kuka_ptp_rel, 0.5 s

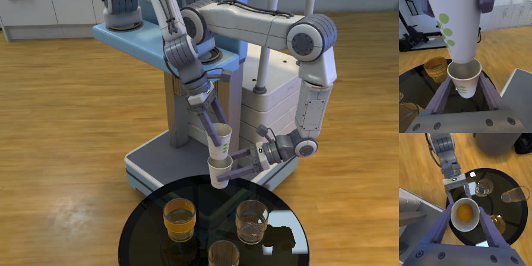R joints -70 50 86 36 29 108, 412 384 731, -16 40 -90, 92 38 0, 60. L joints 95 78 104 41 67 -1, 411 383 601, 66 -65 -38, -70 -71 0, 59. Torso joints 549. Camera 1001 881 1318, -57 -56 -60, -69 72 -2

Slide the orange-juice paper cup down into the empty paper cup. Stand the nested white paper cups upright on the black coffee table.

R: PTP_REL {A1 0.02, A2 0.42, A3 -0.34, A4 0.00, A5 0.08, A6 -0.22}
R: GRIP(59.0)
L: PTP_REL {A1 -0.07, A2 0.01, A3 0.21, A4 0.13, A5 -0.16, A6 -0.15}
L: GRIP(59.0)
